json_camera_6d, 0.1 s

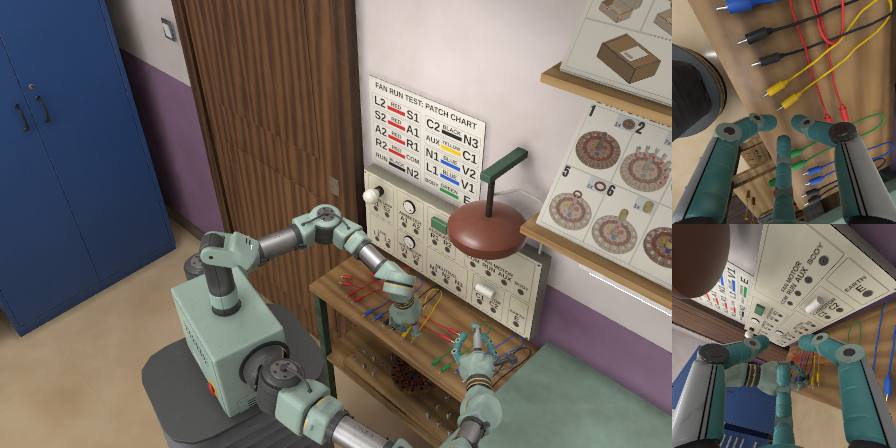R 355 283 1698, 10 -62 78, 6 78 62, 39, tips 0 -28 146, 24 14 147, -24 14 147. L 219 306 1945, 21 62 76, 56 -71 42, 20, tips 0 18 147, 15 -9 147, -15 -9 146. Base. Camera 1551, -7 -77 -63
{"right": {"position": [0.355, 0.283, 1.698], "rotation": [0.994, 0.014, -0.113, 0.060, 0.782, 0.621], "gripper": 0.039, "thumb": [0.000, -0.028, 0.146], "index": [0.024, 0.014, 0.147], "middle": [-0.024, 0.014, 0.147]}, "left": {"position": [0.219, 0.306, 1.945], "rotation": [-0.802, -0.333, 0.496, 0.558, -0.713, 0.424], "gripper": 0.020, "thumb": [0.000, 0.018, 0.147], "index": [0.015, -0.009, 0.147], "middle": [-0.015, -0.009, 0.146]}, "base": [0.000, 0.000, 0.000]}

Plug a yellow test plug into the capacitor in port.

{"right": {"position": [0.329, 0.296, 1.741], "rotation": [0.995, -0.101, 0.018, 0.069, 0.793, 0.605], "gripper": 0.039, "thumb": [0.000, -0.028, 0.147], "index": [0.024, 0.014, 0.147], "middle": [-0.024, 0.014, 0.147]}, "left": {"position": [0.225, 0.320, 1.961], "rotation": [-0.851, -0.284, 0.443, 0.485, -0.749, 0.451], "gripper": 0.020, "thumb": [0.000, 0.018, 0.147], "index": [0.016, -0.009, 0.147], "middle": [-0.016, -0.009, 0.147]}, "base": [0.000, 0.000, 0.000]}
